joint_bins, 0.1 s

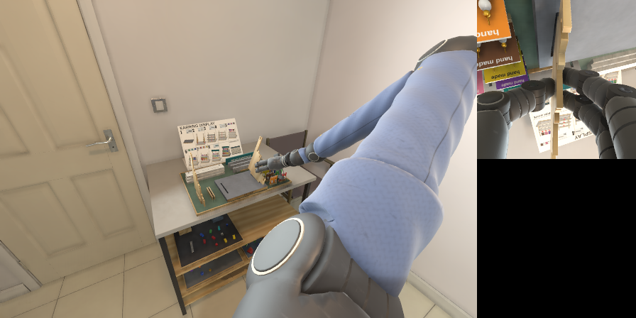R joints 39 125 -93 112 17 -1 35, 404 -940 101, 78 -24 -58, 49 81 32, 0, tips 0 -11 176, 15 11 178, -15 11 178. Torso joints 611. Base. Head -62 28. Camera 93 -91 654, 41 -77 -48, -88 -47 0

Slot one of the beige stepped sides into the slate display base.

127 128 129 128 127 127 126 0 128 128 128 128 128 128 128 128 128 128 128 128 128 128 128
